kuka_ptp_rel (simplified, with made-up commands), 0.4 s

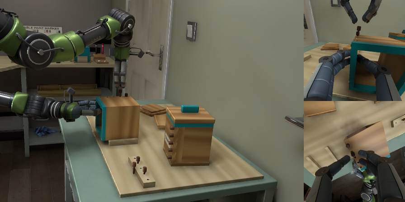R joints -26 44 66 21 -84 141, 661 92 1008, -3 -12 -99, -38 -92 12, 19, tips 0 -18 145, 12 17 146, -12 18 147. L joints -15 -11 88 119 -24 -32, 590 96 912, 100 8 0, 8 -100 -1, 5, tips 0 11 143, 12 -11 145, -12 -11 145. Torso joints 661. Base. Camera 312 -1055 1296, 37 89 -28, 93 -37 6

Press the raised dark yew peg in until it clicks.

R: PTP_REL {A1 2.98, A2 -5.35, A3 7.77, A4 6.97, A5 2.50, A6 -1.80}
R: GRIP(19.5)
L: PTP_REL {A1 -0.05, A2 -0.01, A3 0.03, A4 0.03, A5 0.05, A6 -0.03}
L: GRIP(0.0)
